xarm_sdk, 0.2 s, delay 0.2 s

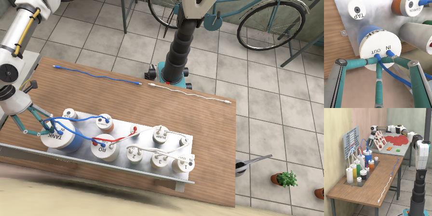R 584 -695 197, 32 19 -93, 79 48 37, 6, tips 0 -8 197, 9 9 198, -4 6 198. Base. Camera 808 -358 909, -36 17 -92, 13 98 13
arm.set_servo_cartesian([584.5, -695.4, 197.0, 158.1, 0.1, 121.4])
arm.set_gripper_position(28)
arm.move_thumb(0.0, -7.9, 196.9)
arm.move_index(9.1, 9.0, 198.4)
arm.move_middle(-4.0, 6.1, 198.3)
base.move(0.0, 0.0, 0.0)

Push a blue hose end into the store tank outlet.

arm.set_servo_cartesian([585.2, -695.6, 200.7, 159.0, -0.3, 121.4])
arm.set_gripper_position(0)
arm.move_thumb(0.0, -6.9, 196.2)
arm.move_index(1.2, 0.9, 194.6)
arm.move_middle(1.1, -0.6, 194.4)
base.move(0.1, -0.1, 0.0)
